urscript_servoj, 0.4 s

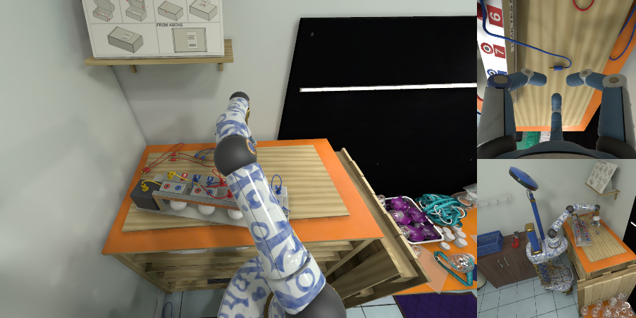R joints -33 57 -48 61 39 75 18, 650 106 999, 3 -3 -100, 90 -44 4, 34, tips 0 -25 133, 21 13 132, -21 12 132. Torso joints 571. Base. Head -3 46. Camera 21 147 1597, 70 -3 -72, -5 -100 0
servoj([-0.5824, 0.9923, -0.8448, 1.0681, 0.6723, 1.3120, 0.3107])
rq_move(195)
set_thumb([0.000, -0.025, 0.133])
set_index([0.021, 0.013, 0.132])
set_middle([-0.021, 0.012, 0.132])
set_torso([0.571])
set_base([0.000, 0.000, 0.0000])
set_head([-0.0492, 0.7977])

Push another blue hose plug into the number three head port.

servoj([-0.5142, 1.1136, -0.7943, 1.1283, 0.7848, 1.1459, 0.2323])
rq_move(194)
set_index([0.022, 0.013, 0.132])
set_base([0.000, 0.000, -0.0002])
set_head([-0.0502, 0.7979])
